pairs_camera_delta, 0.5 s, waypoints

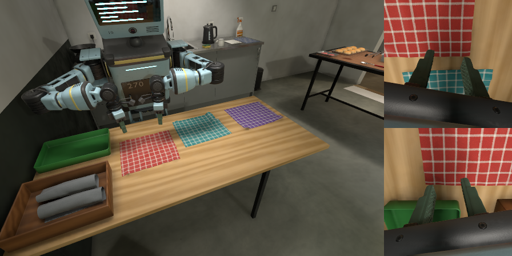R -359 2 958, 8 79 60, 55 47 -69, 39. L -174 -45 1012, -2 81 59, -11 -59 80, 42. Base. Camera 681, -4 -81 -59

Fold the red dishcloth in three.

R: position x=-13 y=+21 z=+33 rotation rx=-1.4 ry=-26.4 rz=-18.9 | L: position x=+2 y=+16 z=+37 rotation rx=+1.1 ry=+25.9 rz=+19.3
